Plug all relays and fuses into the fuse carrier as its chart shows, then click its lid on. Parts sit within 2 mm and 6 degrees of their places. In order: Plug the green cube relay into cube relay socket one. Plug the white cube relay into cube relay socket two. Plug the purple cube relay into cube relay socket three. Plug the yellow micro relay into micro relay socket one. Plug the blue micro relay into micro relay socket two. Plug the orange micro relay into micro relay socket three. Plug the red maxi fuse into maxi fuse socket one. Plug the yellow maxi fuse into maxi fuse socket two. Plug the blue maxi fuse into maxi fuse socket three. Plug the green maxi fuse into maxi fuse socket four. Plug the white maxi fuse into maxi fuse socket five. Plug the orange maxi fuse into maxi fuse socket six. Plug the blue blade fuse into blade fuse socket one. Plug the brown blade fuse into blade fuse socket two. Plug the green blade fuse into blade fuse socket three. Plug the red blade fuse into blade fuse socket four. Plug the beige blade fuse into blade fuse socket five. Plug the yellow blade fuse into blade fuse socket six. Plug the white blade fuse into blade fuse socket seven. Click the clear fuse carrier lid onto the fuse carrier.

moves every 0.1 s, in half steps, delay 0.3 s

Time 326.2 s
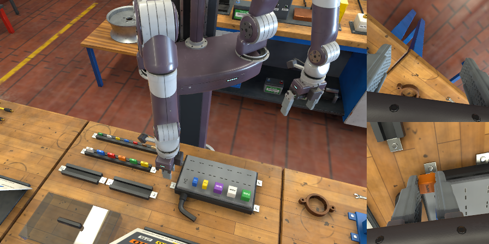C548 R491691363499600500529500596022e486567383 L600662409500600500596500529094e582544440

hold
R503498501
hold
hold
hold
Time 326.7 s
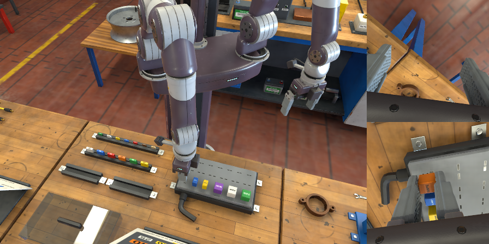C548 R501692362500600500529500596022e494570383 L600662409500600500596500529094e582544440

hold
R498500501
hold
hold
R498498501
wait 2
R500502500
R501506502
R503508501
R504508500
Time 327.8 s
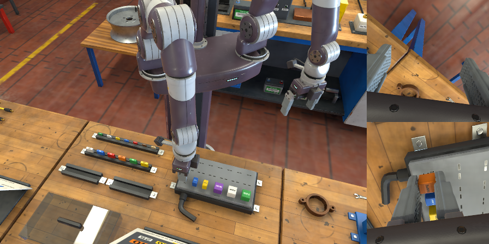C548 R501693362500600500529500596022e494570383 L600662409500600500596500529094e582544440

R504508500
R504508500
R503508501
R499508503
R498510501
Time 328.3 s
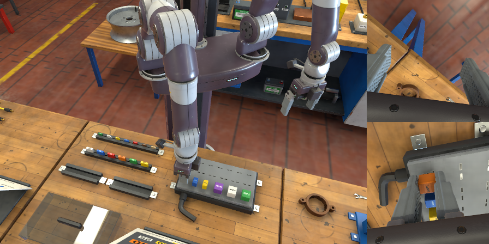C548 R502695361500600500529500596022e495572381 L600662409500600500596500529094e582544440

R498510501
R498510501
R498514501
R498516501
R498518501
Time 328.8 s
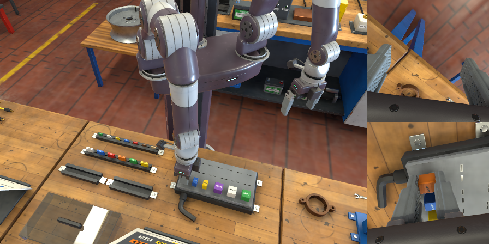C548 R502697362500600500529500596022e495573380 L600662409500600500596500529094e582544440

R498516501
hold
hold
R498506501
R498500501500500500514
R498498501
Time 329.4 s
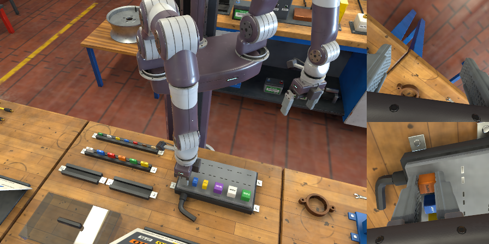C548 R502698362500600500529500596022e495575380 L600661410500600500596500529094e582544440

hold
hold
hold
R497488504
R490476506
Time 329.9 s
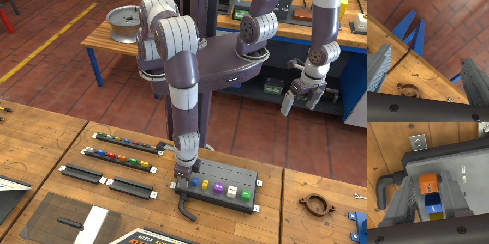C548 R502698361500600500529500596036e495575380 L600662409500600500596500529094e582544440

R467474514500500500497
R441476526
R419486536500500500493
R402496543
R397502545
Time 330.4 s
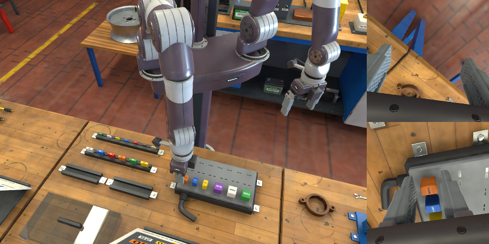C548 R497694363500600500528500596033e492571382 L600662409500600500596500529094e582544440

R394504547
R395504546
R396502544
R395500542
R397498541
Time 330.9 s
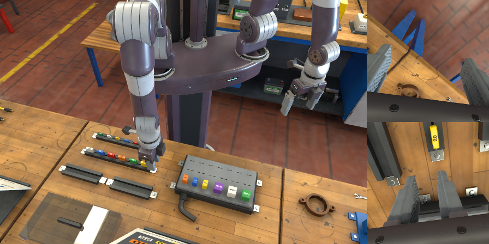C548 R468694376500600500528500596028e468568383 L600662409500600500596500529094e582544440

R400498539
R404498537
R418498529
R435498522
R453498514
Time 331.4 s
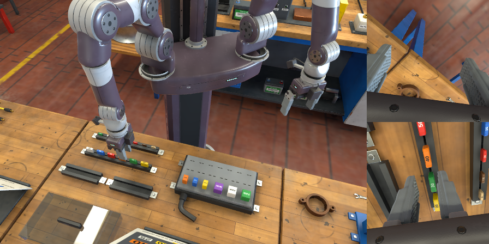C548 R444695386501600500528500596028e449569392 L600661409500600500596500529094e582544440

R471498509
R486498503
R496496500
hold
hold
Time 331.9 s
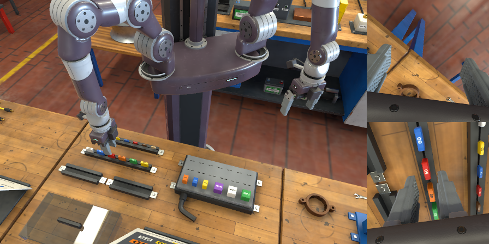C548 R431695391500600500528500596028e436570398 L600661409500600500596500529094e582544440

R500510500500500500497
R498524501500500500493
R499536503
R501538502
R501530502
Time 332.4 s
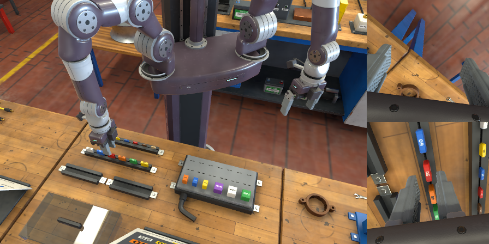C548 R431697391500600500528500596021e436570398 L600661409500600500596500529094e582544440

R500518500
R501508502
hold
hold
R500498500498500501479
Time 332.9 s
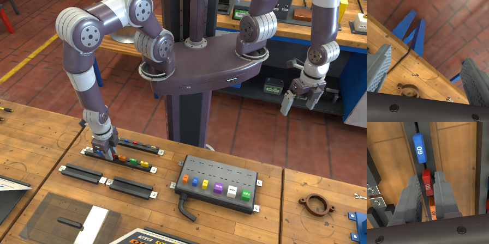C548 R430705391500600501529499596021e436579398 L600661409500600500596500529094e582544440

hold
hold
hold
R501496502
R501486502
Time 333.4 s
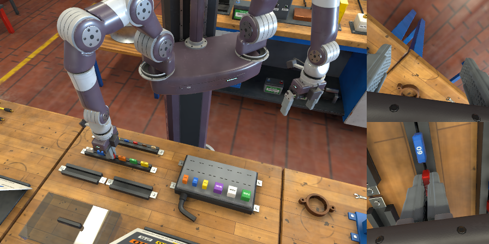C548 R430705391500600500528500596008e437580398 L600661409500600500596500529094e582544440

R501474502
R505456502
R512444498
R528444493
R547452490
R566466484
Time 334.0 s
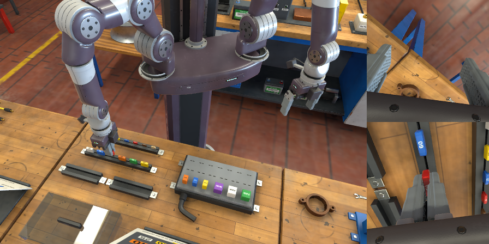C548 R431698390499600500529501596008e437574399 L600661409500600500596500529094e582544440

R585478480
R598490478
R605498479
R606502478
R606504478
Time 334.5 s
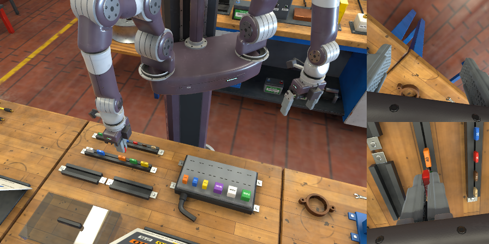C548 R447688386499600500529500596008e450563397 L600661409500600500596500529094e582544440

R606504478e577500446 Le498500501
R605506479
R605508479
R606506480
R606502480
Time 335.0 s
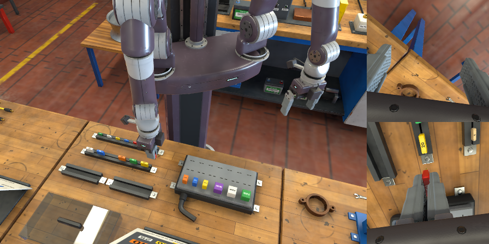C548 R475687378499600500528500596008e473562392 L600661409500600500596500529094e582544440

R606502478
R607500475
R606500473
R605502474
R605504474
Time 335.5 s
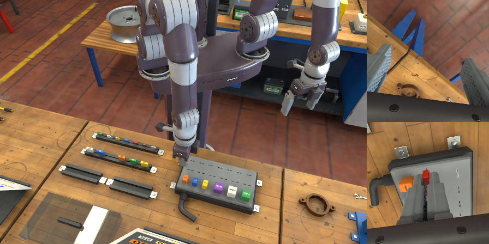C548 R504688372498600500528501596008e494564389 L600662409500600500596500529094e582544440

R606506473
R605508474
R598510475
R592510476
R576510481
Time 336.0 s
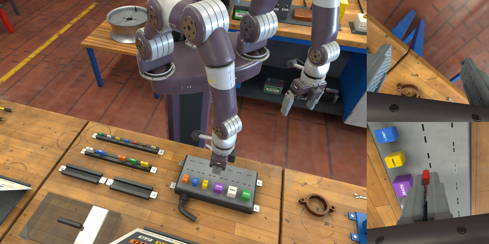C548 R532689365499600500528500596008e511570390 L600662409500600500596500529094e582544440

R558508486
R539506492
R524502494
hold
hold
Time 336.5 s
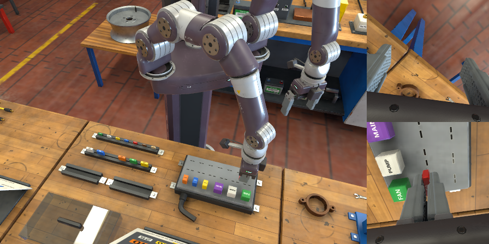C548 R552692359499600500528500596008e522579389 L600662409500600500596500529094e582544440

R498500501
hold
hold
R501502502
R501506502
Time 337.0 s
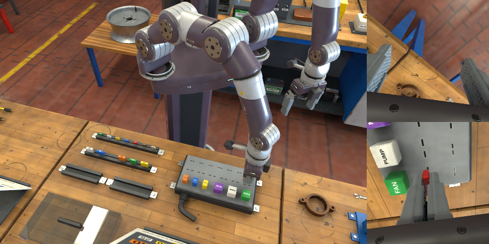C548 R555692359500600500528500596008e524581389 L600662409500600500596500529094e582544440

R503508501
R502510499
R502510499
R503508501
R501508502
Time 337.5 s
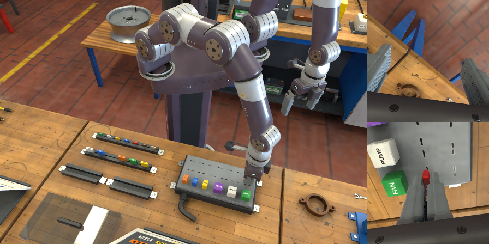C548 R556694359500600500528500596008e525582389 L600662409500600500596500529094e582544440

R498508501
R497510502
R498514501
R498514501
R498514501
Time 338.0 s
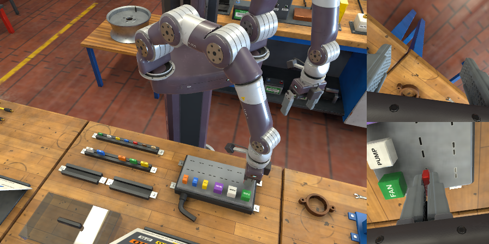C548 R556696359500600500528500596008e525585389 L600661409500600500596500529094e582544440

R498518501
R498522501
hold
hold
R498506501
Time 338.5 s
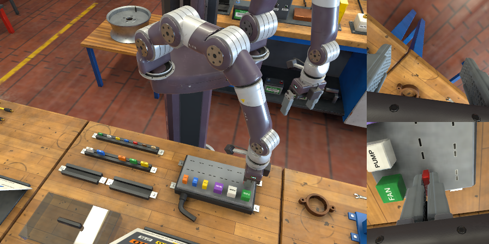C548 R556698359500600500528500596008e526586388 L600661410500600500596500529094e582544440

R498500501500500500514
hold
R498498501
hold
hold
R495488503
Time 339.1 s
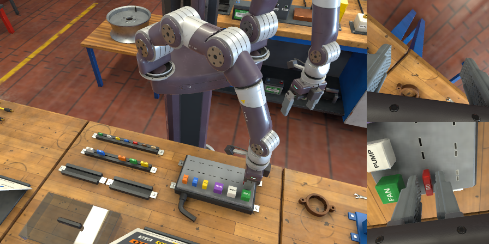C548 R556699358500600500528500596022e526587388 L600662409500600500596500529094e582544440

R490478503
R470474508
R444476515500500500506
R420484521
R403492526
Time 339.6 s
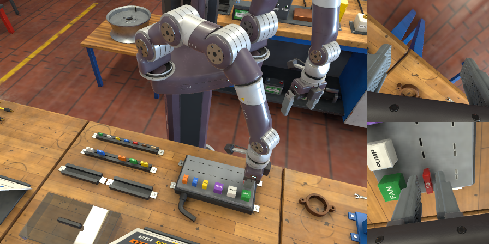C548 R555696359500600500528500596022e525584389 L600662409500600500596500529094e582544440

R395498529
R395502529
R395502529
R395502529
R395502529
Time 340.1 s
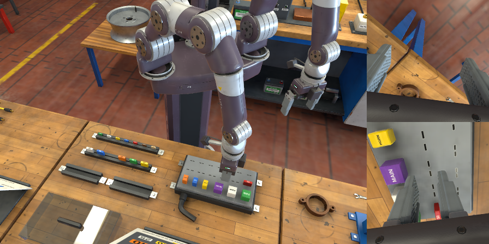C548 R534693364500600499528501596028e514574389 L600662409500600500596500529094e582544440

R395502529
R395502529
R395502529
R395502529e420498501
R396502528 Le502500499
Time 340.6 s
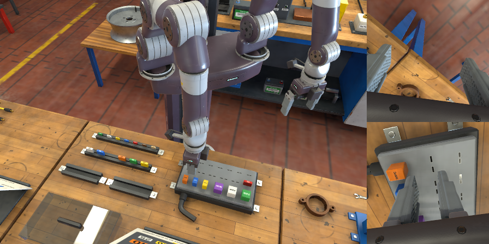C548 R506694371500600499528500596028e498569386 L600662409500600500596500529094e582544440

R402500525
R409498521501500502500
R425498517
R442498514
R459498509
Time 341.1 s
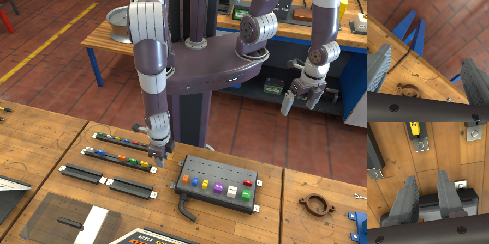C548 R476695379501600499528500596028e473569387 L600661409500600500596500529094e582544440

R475498505
R487498501
hold
hold
hold
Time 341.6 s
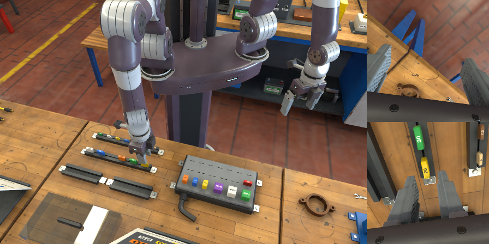C548 R464695381500600500528500596028e465569390 L600661409500600500596500529094e582544440

hold
R498510501500502500497
R498524501500500500493
R497536504500500500500
R499540503
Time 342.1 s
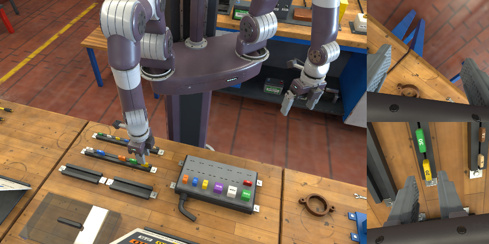C548 R464695381500600500528500596028e465569390 L600661409500600500596500529094e582544440

R499530503
R499518503
hold
R500500500
hold
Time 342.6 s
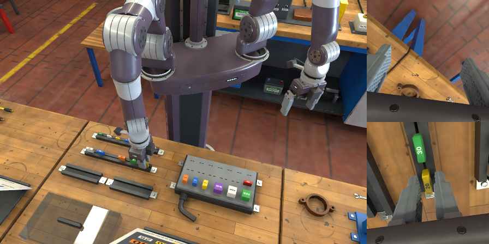C548 R463705381500600500529500596021e465578390 L600661409500600500596500529094e582544440

R501500502500500500479
hold
hold
hold
R498496501
R498486501
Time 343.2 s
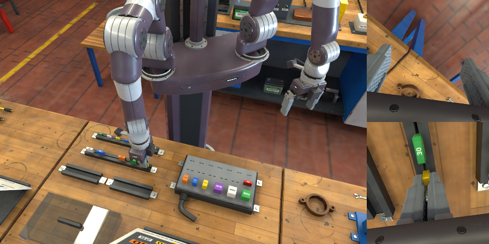C548 R463705381500600500529500596008e465579390 L600661409500600500596500529094e582544440

R501474502
R506456499
R512442498
R528442493
R547454490
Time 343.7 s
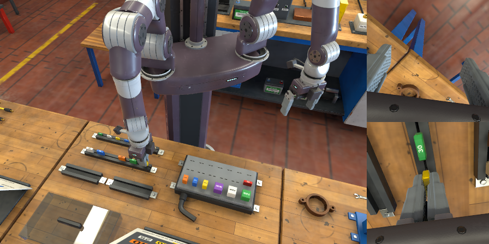C548 R464701381500600500529500596008e465577390 L600661409500600500596500529094e582544440

R569468485
R587480479
R599492480
R603500480
R606504478
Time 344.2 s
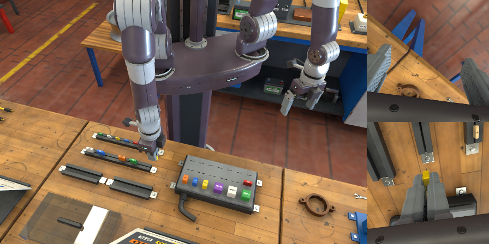C548 R476689378499600500529500596008e474564389 L600661409500600500596500529094e582544440

R605506479
R606506480
R606506480
R608506477
R607508475499500498500
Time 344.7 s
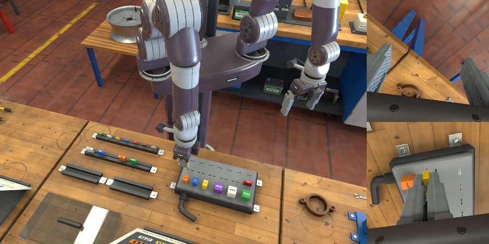C548 R507688370499600500529500596008e500564384 L600662409500600500596500529094e582544440

R601510476
R595512477
R579512481
R561508487
R541504491
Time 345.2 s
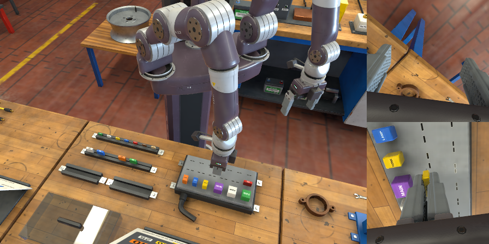C548 R532690365499600500529500596008e514569386 L600662409500600500596500529094e582544440

R524502494
R510502497
R503500501
hold
hold
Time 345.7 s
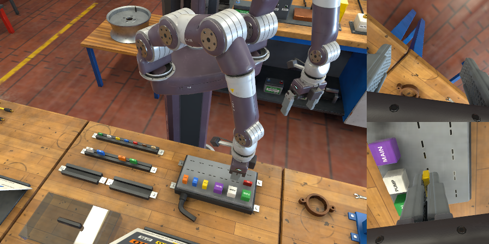C548 R545692362499600500529500596008e521575387 L600662409500600500596500529094e582544440

hold
R498502501
R500506500
R500510500
R503510501
R503510501
R503508501
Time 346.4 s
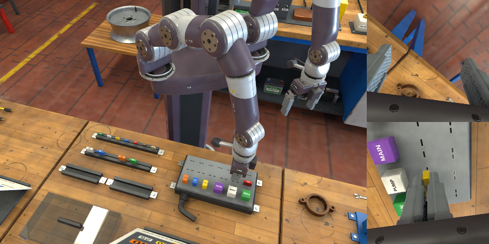C548 R545693362500600500529500596008e522576387 L600662409500600500596500529094e582544440

R498508501
R497508502
R498512501
R498512501
R498512501
